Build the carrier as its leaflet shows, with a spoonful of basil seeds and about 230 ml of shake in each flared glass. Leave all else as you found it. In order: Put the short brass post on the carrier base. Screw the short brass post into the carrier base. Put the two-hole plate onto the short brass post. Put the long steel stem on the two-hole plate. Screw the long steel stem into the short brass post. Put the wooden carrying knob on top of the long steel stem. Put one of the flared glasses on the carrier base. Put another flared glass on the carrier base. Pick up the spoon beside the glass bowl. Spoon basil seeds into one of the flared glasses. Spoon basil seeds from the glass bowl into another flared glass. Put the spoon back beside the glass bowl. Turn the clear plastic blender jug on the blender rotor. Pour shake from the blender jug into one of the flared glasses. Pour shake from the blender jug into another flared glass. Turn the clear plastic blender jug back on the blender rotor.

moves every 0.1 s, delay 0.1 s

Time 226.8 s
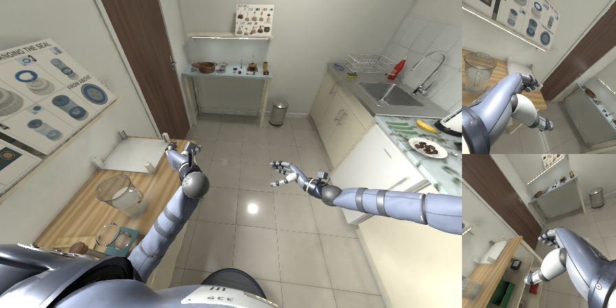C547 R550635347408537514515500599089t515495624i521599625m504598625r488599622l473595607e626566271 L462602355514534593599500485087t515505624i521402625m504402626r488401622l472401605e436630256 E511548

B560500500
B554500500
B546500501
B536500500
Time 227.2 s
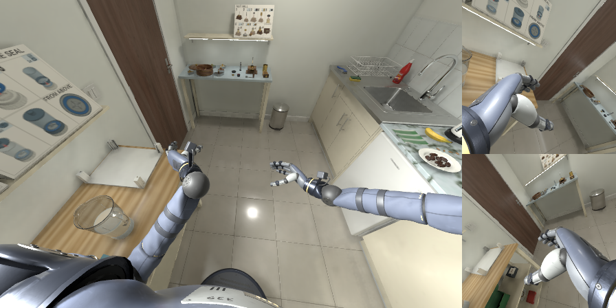C547 R550636346408537514515500599089t515495624i521599625m504598625r488599622l473595607e626566270 L462602355514534593599500485087t515505624i521402625m504402626r488401622l472401605e436630255 E511548

B522500500
B509500501
B501500506
B499500514
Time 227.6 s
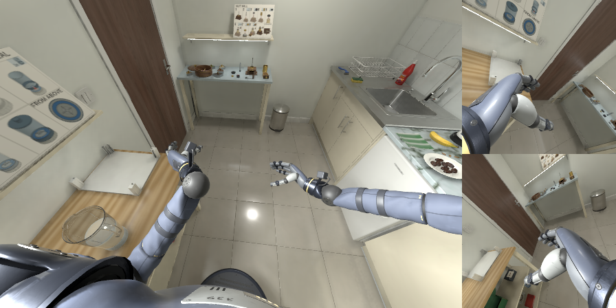C547 R550635347408537514515500599089t515495624i521599625m504598625r488599622l473595607e626566271 L462602355514534593599500485087t515505624i521402625m504402626r488401622l472401605e436630256 E511548

B499500523
R499501503 L499501502 B500500532
B500500541
R498500502 L498501501 B500500549
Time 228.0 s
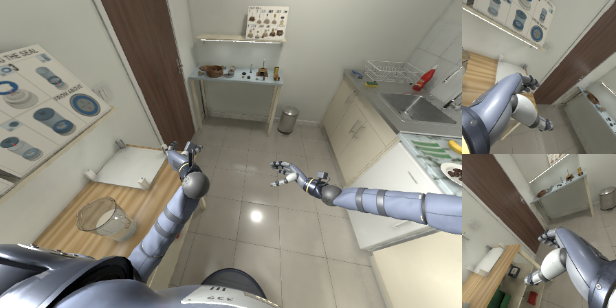C547 R550635347408537514515500599089t515495624i521599625m504598625r488599622l473595607e627566268 L461602355514534593599500485087t515505624i521402625m504402626r488401622l472401605e436630257 E511548

R498499499 B500500556
B500500562
B500500568
B500500573
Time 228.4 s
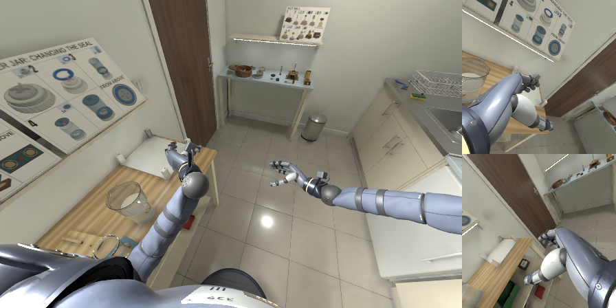C547 R549635347408537514515500599089t515495624i521599625m504598625r488599622l473595607e628566268 L461602355514534593599500485087t515505624i521402625m504402626r488401622l472401605e437630258 E511548

R499500501 B500500577
L499500500 B500500579
B500500581
B500500582
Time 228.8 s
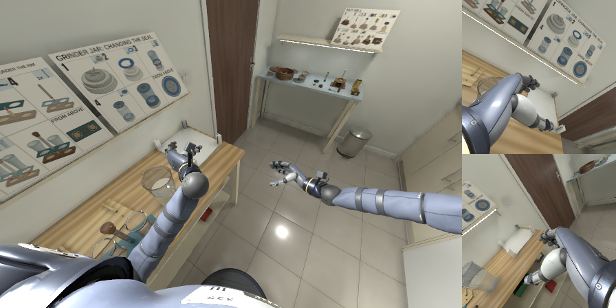C547 R549635347408537514515500599089t515495624i521599625m504598625r488599622l473595607e626566271 L461602355514534593599500485087t515505624i521402625m504402626r488401622l472401605e435630256 E511548

L499499499500499500500 B500500582
L500500500 B500500581
B500500579
B500500575
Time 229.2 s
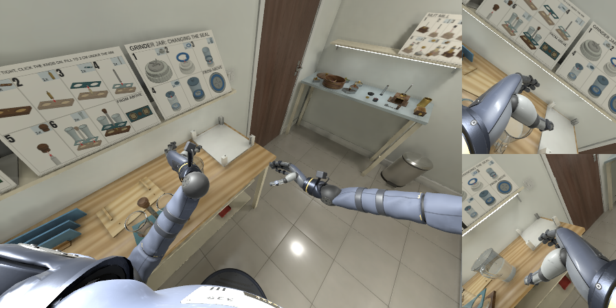C547 R549635347408537514515500599089t515495624i521599625m504598625r488599622l473595607e626566271 L461602355513534593599500486087t515505624i521402625m504402626r488401622l472401605e436630256 E511548

B500500570
R500500499 B500500565
B500500559
B500500552
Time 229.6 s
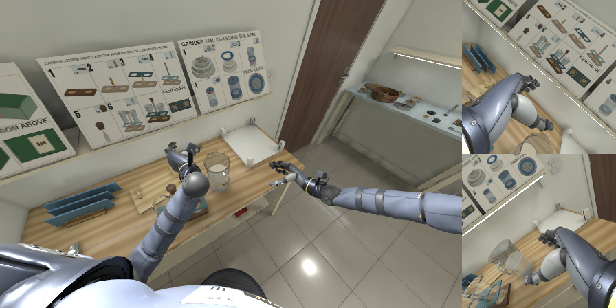C547 R549635347408537514515500599089t515495624i521599625m504598625r488599622l473595607e628566269 L461602355513534593599500486087t515505624i521402625m504402626r488401622l472401605e437630257 E511548

B500500545
R502500500 L501499500 B500500537
B500500528
L502500500 B500500518
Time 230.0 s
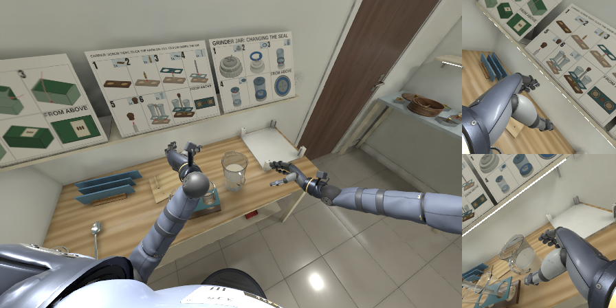C547 R550635347408537514515500599089t515495624i521599625m504598625r488599622l473595607e627566271 L461602355513534593599500486087t515505624i521402625m504402626r488401622l472401605e436630256 E511548

R501500499 L502500499500501500500 B500500509
hold
R501500499 L501500500
hold
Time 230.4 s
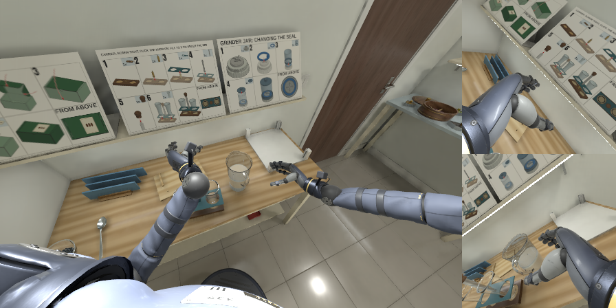C547 R550635347408537514515500599089t515495624i521599625m504598625r488599622l473595607e626566271 L462602355514534593599500485087t515505624i521402625m504402626r488401622l472401605e436630256 E511548

hold
hold
E503500
E520501
E550502
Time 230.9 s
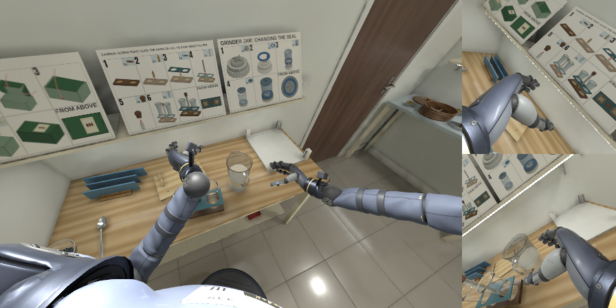C547 R552635346408537516517500599089t515495624i521599625m504598625r488599622l473595607e627566269 L464602356516534593599500483087t515505624i521402625m504402626r488401622l472401605e436630257 E513548

E584504
E611505
E622506
E616506
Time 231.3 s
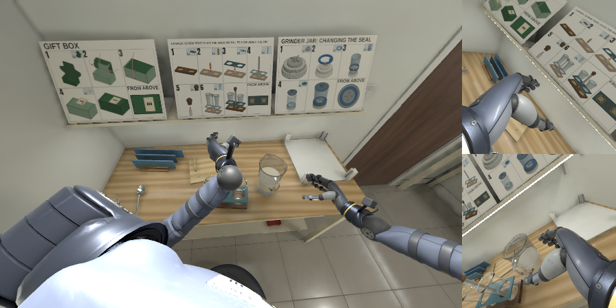C549 R600635311426537556560500580089t515495624i521599625m504598625r488599622l473595607e631566208 L527602361557534575580500440087t515505624i521402625m504402626r488401622l472401605e457629286 E540549

E593504
E558503
hold
hold
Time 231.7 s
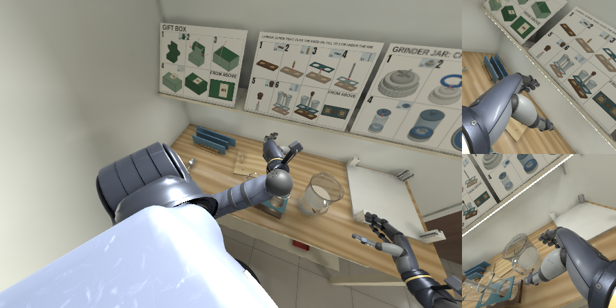C549 R617635285442537573578500562089t515495624i521599625m504598625r488599622l473595607e622565177 L559601351574534558562500422087t515505624i521402625m504402626r488401622l472401605e472629297 E555550

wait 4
Ll500502501
Lt500501500i499498500m500506499r500501500
Lt500503500i497496500m500528492r500518498l501508503
Lt500506499i496494499m501548471r501548483l503532502
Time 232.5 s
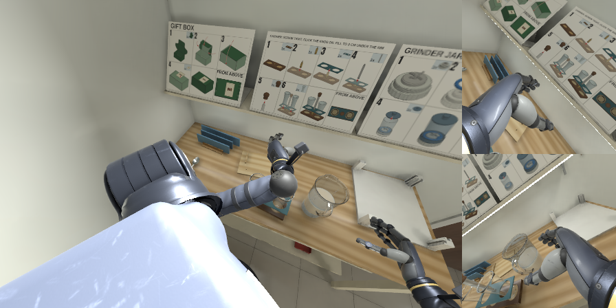C549 R618635284443537574579500561089t515495624i521599625m504598625r488599622l473595607e621565176 L560601351574534557561500421087t515505624i521401625m504406625r488402622l472403606e473629297 E555550

Lt500506499i495495499m502545455r502555458l507555482
Li497497499m503526459r502537451l506549457
Lm502508481r501512464l503524455
Lt500501500m500502493r501501484l501504473
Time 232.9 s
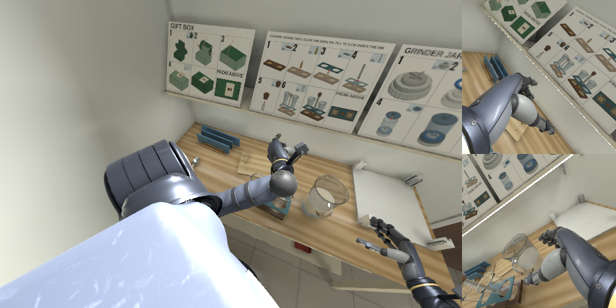C549 R618635284443537574579500561089t515495624i521599625m504598625r488599622l473595607e621565176 L560601351574534558561500421071t515512623i516395624m506456579r490459577l479462579e473629297 E555550

Lm500500496l500499490
Lr500500498l501500496
Lr500500498l500500498e502502490
Ll500500499e504504481
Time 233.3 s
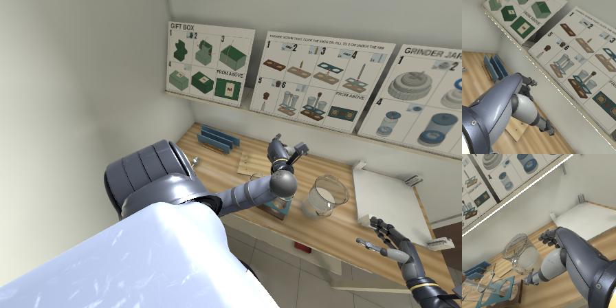C549 R618635284443537574579500561089t515495624i521599625m504598625r488599622l473595607e621565176 L560601351574534557561500421072t515512623i516395624m506456574r490459567l479461561e473630295 E555550

Lt500497501i500501500l500500499e505504477
L499499501501500499500t500489501i500509501
L497499503502501497500t500487501i500511501
L494497508503502494500t500488500i499515496e483497515
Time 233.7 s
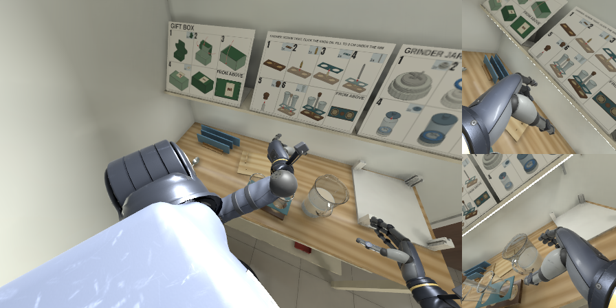C549 R618635284443537574579500561089t515495624i521599625m504598625r488599622l473595607e621565176 L560601351575533558561500421062t515505625i516401625m506456574r490459566l479461560e473630290 E555550

L491496512504502491500t500491496i499514490e475495521
L488495515506503489500t500490490i501514483
L486494517507504487500t500488483i501511486
L484493517508505486500t500491486i501510493
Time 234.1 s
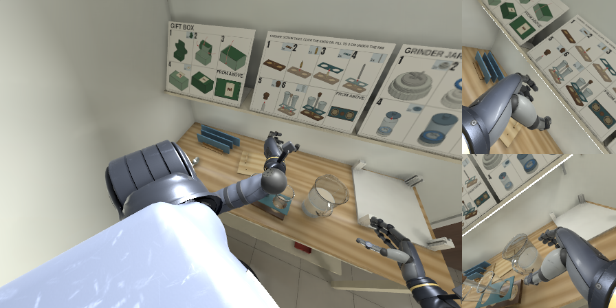C549 R618635284443537574579500561089t515495624i521599625m504598625r488599622l473595607e621565176 L556599356581518556558498418037t516491618i516420612m506456574r490459566l479461560e461628297 E555550

L482493515508507486500t501489491i501510498
L479494513508510487500t501489497i501505500
L476495510508512488500t502490499i501505500
L474497506507513489500t500499499i501503499
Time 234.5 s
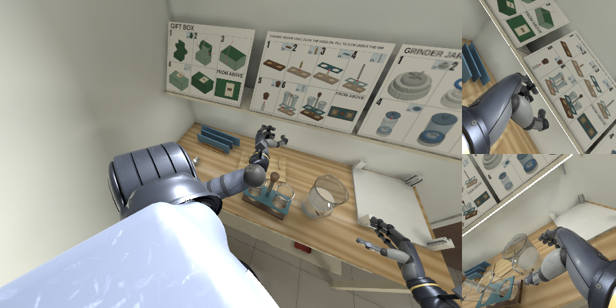C549 R618635284443537574579500561089t515495624i521599625m504598625r488599622l473595607e621565176 L548595362588495546546497411019t517478607i517430608m506456574r490459566l479461560e442621300 E555550

L473499501505514491500t500495498i501510496m500500497r500500497l500500498
L474500496504516494500t500501500i500501500m499500500r500501500l501500500
L474502492503518496500t500498500m500500501
L475506493501516498500t500498500i500501501m500500501r500500501l500500501
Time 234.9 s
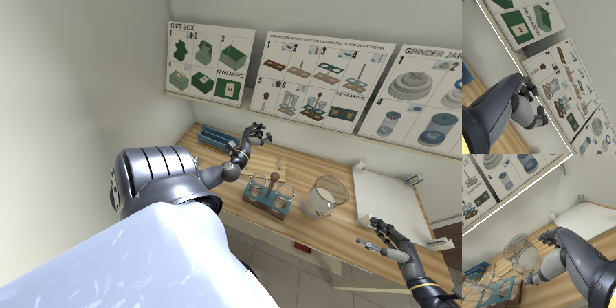C549 R618635284443537574579500561089t515495624i521599625m504598625r488599622l473595607e621565176 L537594361595482524525500403013t517474606i518436606m506456573r490460565l479461559e424610296 E555550

L477509497500513501500t501491497i502510496m500500497r500499498l500500498
L478514505501510505500t500498500i500502500m500501500r500499500l499500500
L479521514501506508500t500502501i499496501m500500501r500500501l500500501e481477509
L480526523502503511500t500504502e483474521
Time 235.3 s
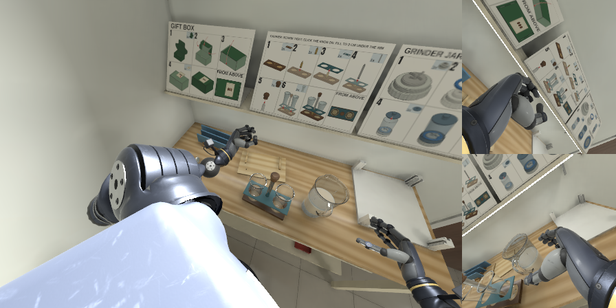C549 R618635284443537574579500561089t515495624i521599625m504598625r488599622l473595607e621565176 L527600361599486507507502400006t517469605i519439606m506457573r490460565l478461559e414601293 E555550

L480530530503500513500i499496501e489478523
L479532533502497514500e493484519
L478533531500496514500e496489514
L476534528498496514500e497492508
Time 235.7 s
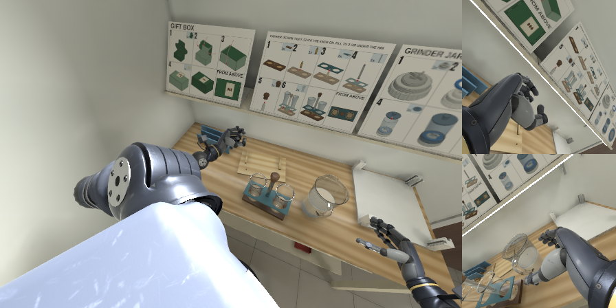C549 R618635284443537574579500561089t515495624i521599625m504598625r488599622l473595607e621565176 L518614373600505507507506400012t517473606i517434608m506456574r490460566l479461560e410593301 E555550

L473534526496495513500
L471535525494495513500
L469535524493495512500
L470534522492494512500
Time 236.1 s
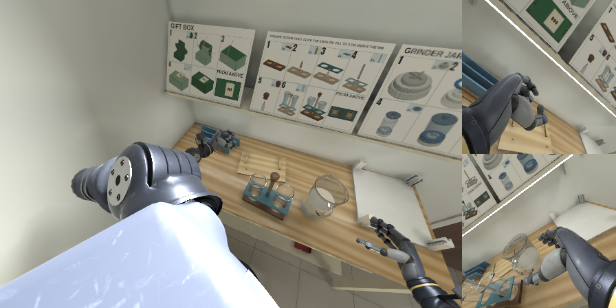C549 R618635284443537574579500561089t515495624i521599625m504598625r488599622l473595607e621565176 L505631386595527513513500401012t517473607i517434608m506456574r490460566l479461560e410591304 E555550

L471533519492494511500
L470533514491494509500e512524480
L466535511489493510500e513522482
L463538508487492509500e512520484
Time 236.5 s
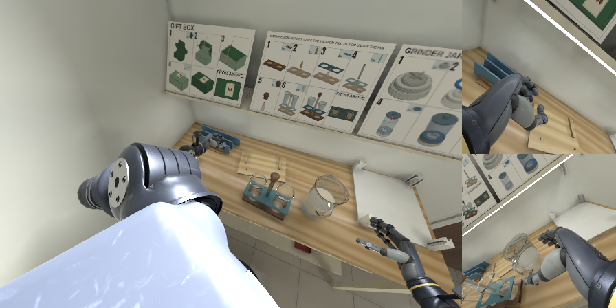C549 R618635284443537574579500561089t515495624i521599625m504598625r488599622l473595607e621565176 L493644392590541516522490403012t517473607i517434608m506456574r490460566l479461560e414601296 E555550

L462539507486491508500e509514491
L463537505485491508500
L465536503485492509500
L469532500485493509500
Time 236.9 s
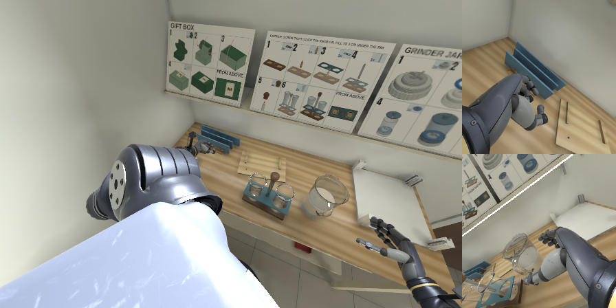C549 R618634284443537574579500561089t515495624i521599625m504598625r488599622l473595607e621565176 L477661394582555516536473410012t517473607i517434608m506456574r490460566l479461560e417604294 E555550

L475527496485494509500
L482520493485495508500
L488514490485496508500
L490510487485496509500
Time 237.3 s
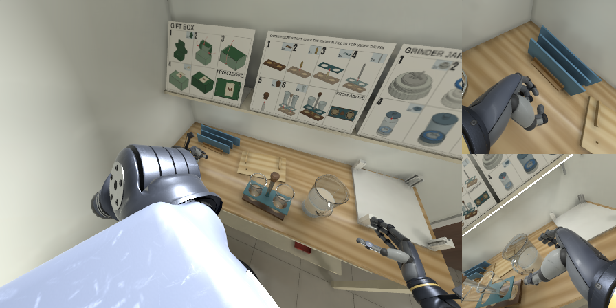C549 R618634284443537574579500561089t515495624i521599625m504598625r488599622l473595607e621565176 L467672392574567509547459422012t517473607i517434608m506456574r490460566l479461560e418605296 E555550

L489508485485495510500
L488506484486494511500
L486506485487494511500
L485505486488493512500
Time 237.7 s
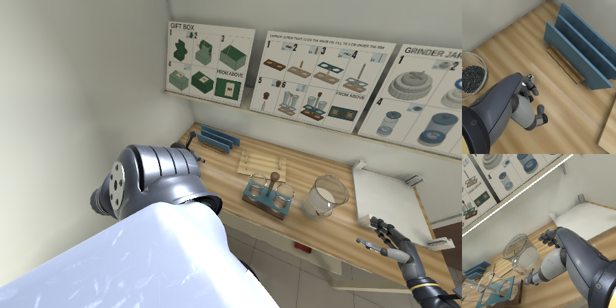C549 R618634284443537574579500561089t515495624i521599625m504598625r488599622l473595607e621565176 L461676385562578499560452436012t517473607i517434608m506456574r490460566l479461560e417603298 E555550

L484504486489491513500
L483503486490491513500e497494507
L482502487492491513500e497494507
L481500489494490514500
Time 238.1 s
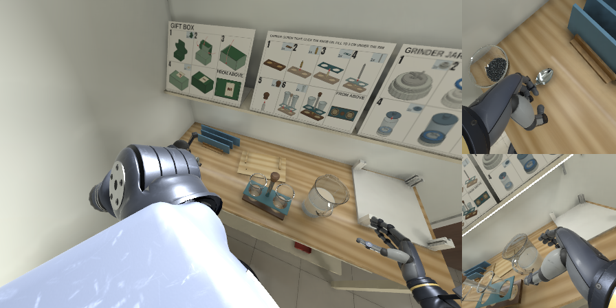C549 R618634284443537574579500561089t515495624i521599625m504598625r488599622l473595607e621565176 L452678378545589493578457454012t517473607i517434608m506456574r490460566l479461560e416601300 E555550

L483499490496490514500
L485499491497492512500
L487500492497493510500
L490500494497495508500
